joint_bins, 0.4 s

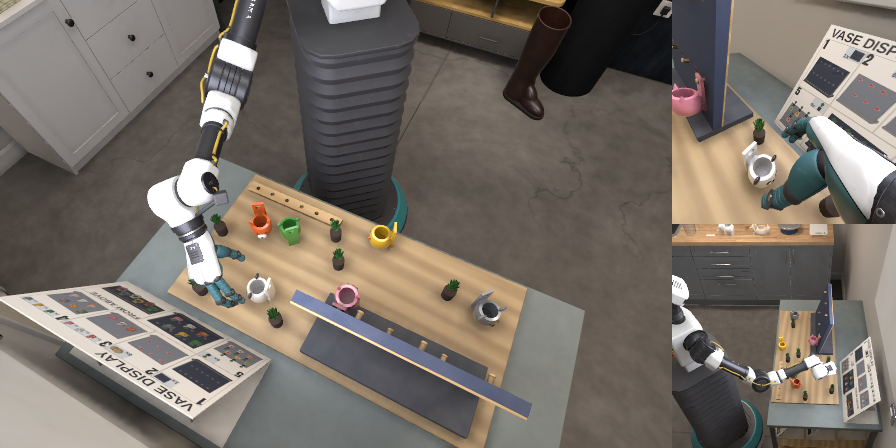R joints 33 30 61 52 -61 0, 598 -415 110, 9 44 -89, 98 -19 1, 87, tips 15 -4 125, 24 97 125, 6 98 125, -10 40 66, -22 39 60. Torso joints 443. Base. Camera 971 -278 914, -49 11 -86, 23 97 -1

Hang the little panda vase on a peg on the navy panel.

128 128 123 130 131 130 231 128 128 128 128 128 128 128 128 128 128 128 128 128 128 128 128 128 128 128
